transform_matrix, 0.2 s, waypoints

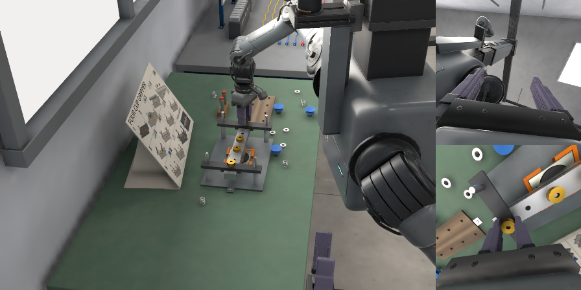R 207 -765 98, 0 0 -100, 62 79 0, 27. L 175 293 479, -10 -30 95, 20 93 32, 94. Base. Camera 378 992 1191, -3 -83 -56, -100 7 -4
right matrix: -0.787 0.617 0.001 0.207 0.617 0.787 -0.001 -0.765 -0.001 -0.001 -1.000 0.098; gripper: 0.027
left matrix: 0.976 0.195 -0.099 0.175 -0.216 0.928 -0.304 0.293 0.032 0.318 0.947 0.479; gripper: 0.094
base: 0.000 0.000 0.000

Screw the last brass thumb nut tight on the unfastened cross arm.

right matrix: -0.413 0.911 0.000 0.208 0.911 0.413 -0.002 -0.764 -0.001 -0.001 -1.000 0.099; gripper: 0.000
left matrix: 0.976 0.195 -0.099 0.176 -0.216 0.928 -0.304 0.293 0.032 0.318 0.947 0.479
